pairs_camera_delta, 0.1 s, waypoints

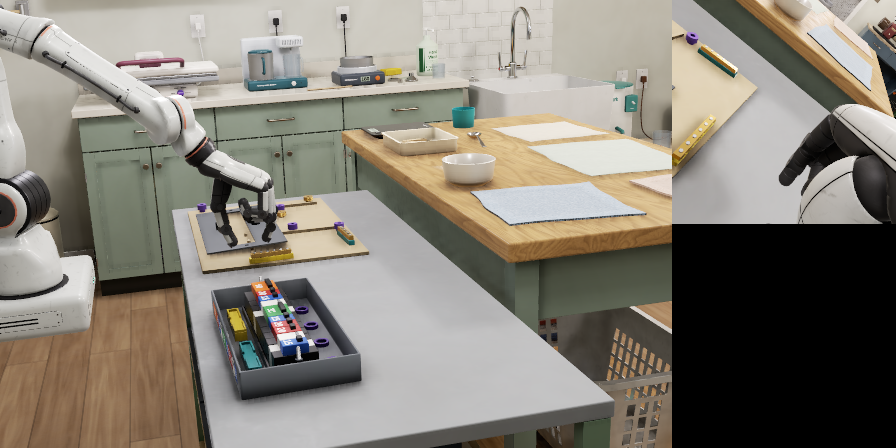R -178 24 1749, 7 96 27, 96 -14 23, 29, tips 21 32 176, 21 102 178, 9 62 105, -14 57 93, -31 55 85. Base. Camera 605, -5 -96 -27

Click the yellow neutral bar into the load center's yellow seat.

position x=+0 y=+0 z=+0 rotation rx=+0.4 ry=-0.1 rz=+0.2 grip=+1 thumb thumb_x=+0 thumb_y=+0 thumb_z=+0 index index_x=+0 index_y=-1 index_z=+0 middle middle_x=+0 middle_y=+0 middle_z=+0 ring ring_x=+1 ring_y=+0 ring_z=-1 little little_x=+1 little_y=+1 little_z=+0 | base forward=+0 left=+95 turn_left=+0.0
